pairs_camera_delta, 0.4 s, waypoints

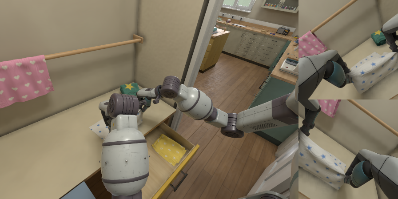R -44 50 869, -20 73 65, -74 -55 38, 0, tips 21 45 154, 25 63 155, 9 56 78. L -190 108 710, -18 73 66, 67 58 -46, 0, tips 21 -47 154, 29 -60 154, 10 -59 153. Base. Camera 1526, 12 -78 -61

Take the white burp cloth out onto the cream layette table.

R: position x=-82 y=+15 z=+98 rotation rx=-5.9 ry=+3.9 rz=-6.3 thumb thumb_x=+5 thumb_y=+41 thumb_z=-19 index index_x=+8 index_y=-38 index_z=-21 middle middle_x=+0 middle_y=+0 middle_z=+0 | L: position x=-102 y=+25 z=+120 rotation rx=-7.0 ry=+3.4 rz=-5.5 grip=+1 thumb thumb_x=+5 thumb_y=-40 thumb_z=-19 index index_x=-1 index_y=+26 index_z=-12 middle middle_x=-3 middle_y=+11 middle_z=-6 | base forward=+0 left=+0 turn_left=+0.0
